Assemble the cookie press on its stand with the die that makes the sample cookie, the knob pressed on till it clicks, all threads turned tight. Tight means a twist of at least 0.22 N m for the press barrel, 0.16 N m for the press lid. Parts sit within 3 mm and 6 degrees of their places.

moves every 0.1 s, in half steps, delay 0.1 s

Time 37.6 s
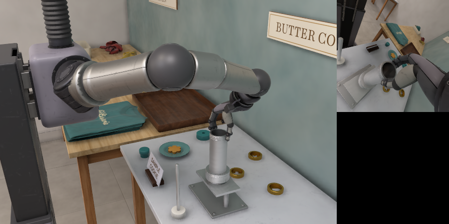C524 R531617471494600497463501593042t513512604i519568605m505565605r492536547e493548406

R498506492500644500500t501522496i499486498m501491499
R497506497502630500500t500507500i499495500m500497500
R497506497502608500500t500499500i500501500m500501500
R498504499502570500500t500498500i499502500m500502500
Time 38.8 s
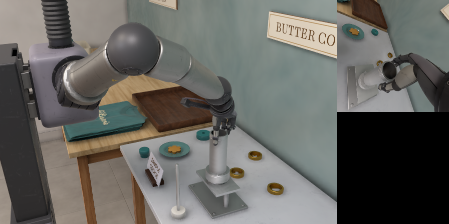C524 R531618470494600503545500589061t512502604i520576606m505575605r492534553e481539399

R501500506500394498500r500500502e547578497
R499498506500370498500
R498498509501358498500
R495496513501354498500
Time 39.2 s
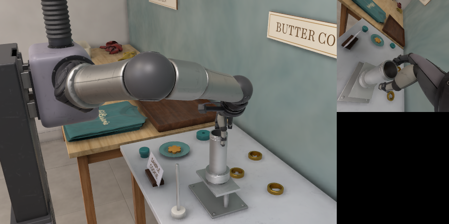C524 R531618470495600498480501598060t512502604i520576606m505575605r492534555e490549402

R492498510504354499500
R492498508502354500500
R491500504502354500500
R491498504502354500500
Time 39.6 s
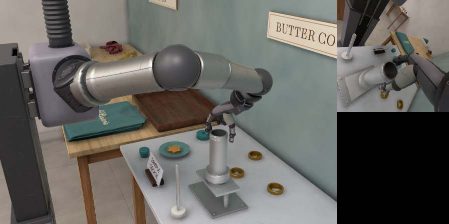C524 R530618472498600496414501550060t512503604i520576606m505575605r492534555e501549418

R490498502502354501500
R492498500502354501500
R493498497502354501500
R495498497502354501500
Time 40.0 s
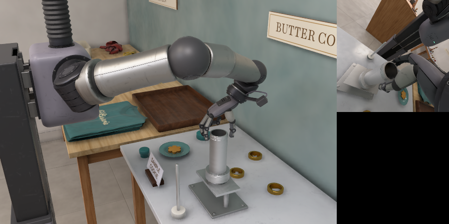C524 R529618472501600497405500469060t512503604i520576606m505575605r492534555e506548431

R497498497500354502500
R498498499500354502500
R498498499500354502500
R500498498500356502500
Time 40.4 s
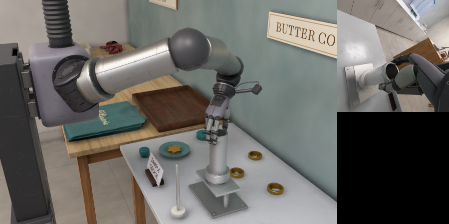C524 R529618471501600499461500408060t512503604i520576606m505575605r492534555e505544435

R500498500500356502500
R500498500500356502500
R499498502499354502500
R499498502499354502500
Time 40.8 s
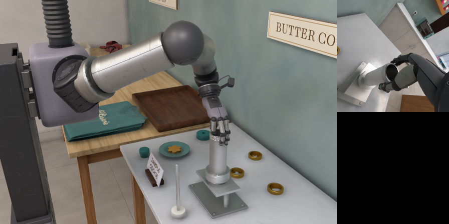C524 R530618471500600500542500409060t512503604i520576606m505575605r492534555e502540428

R499498502498354500500
R499498502500364500500e450522389
R497498503500380498500
R497498503500406498500t500509500i500493500m500492500
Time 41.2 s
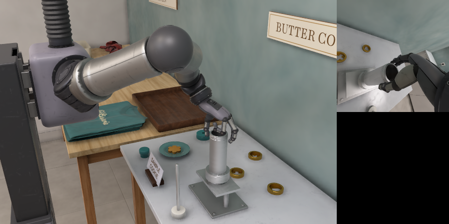C524 R530618471500600500594500467060t512503604i520576606m505575605r492534555e494542411

R499498502500436498500t500512500i500489500m500488500
R499498502500464500500t500512500i500489500m500489500
Rt500502500i500501500m501500500
Rt501514499i500498500m500496499r500500498
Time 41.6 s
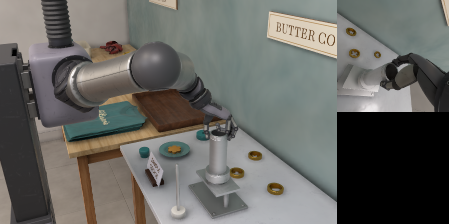C524 R529618471500600500600500496046t513509605i520568606m505568606r492534555e489546403

Rt501526495i499491499m500490497
Rt502531493i499487498m500487496r500500497
Rt501529493
R502498501500504500500t501532491i499483497m500483495r500500498
R502498501500526500500i499484497r500500498
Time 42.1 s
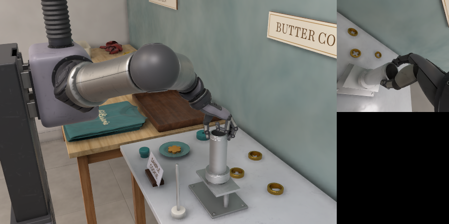C524 R529618471500600500600500496044t513511605i520568605m505568605r492534552e489546403

R500498502500554500500r500500498
R502500501500592500500
R500500502498622500500r500500498e556470608
R500498500498640499500
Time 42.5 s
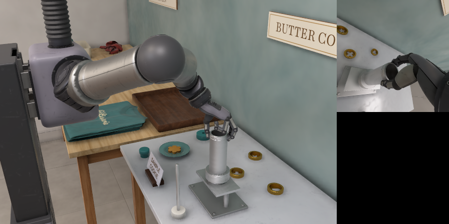C524 R529618471499600501593501463043t512511605i521566605m506567605r492534550e496541414

R500498500498648499500
R500498500498648499500t504532491i498487498m499485496r500501498
R498498500498648499500
R498498500498648499500
